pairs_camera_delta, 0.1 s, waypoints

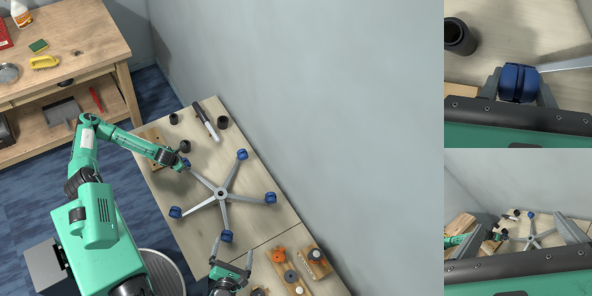R 40 332 1255, 20 -71 68, 89 41 17, 110. L -187 83 1938, 40 21 89, 50 76 -41, 49. Base. Camera 1781, 4 -50 -87

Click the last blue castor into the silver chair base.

R: position x=+0 y=+0 z=+0 rotation rx=+0.0 ry=+0.0 rz=+0.0 | L: position x=+0 y=+2 z=+5 rotation rx=-0.5 ry=+0.5 rz=-0.3 grip=-13 | base forward=+0 left=+0 turn_left=+0.0
